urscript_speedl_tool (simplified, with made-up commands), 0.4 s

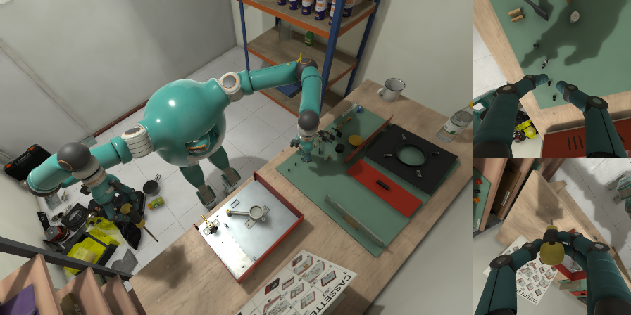R -424 674 270, 19 94 -28, 4 28 96, 22, tips 0 -21 144, 12 17 146, -12 20 146. L 163 900 570, 0 100 1, 34 1 -94, 42, tips 0 15 146, 12 -14 146, -12 -74 147. Base. Camera 972, -11 83 54, 99 13 0

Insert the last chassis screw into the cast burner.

right: speedl(in_tool([0.000, 0.000, 0.000, 0.00, 0.00, 0.00]), a=5)
right: rq_move(240)
right: set_thumb([0.000, 0.000, 0.000])
right: set_index([0.000, 0.000, 0.000])
right: set_middle([0.000, 0.000, 0.000])
left: speedl(in_tool([0.051, -0.029, 0.030, 0.00, 0.00, 0.14]), a=5)
left: rq_move(169)
left: set_thumb([0.000, 0.000, 0.000])
left: set_index([0.000, 0.000, 0.000])
left: set_middle([0.000, 0.000, 0.000])
set_base([0.000, 0.000, 0.000])
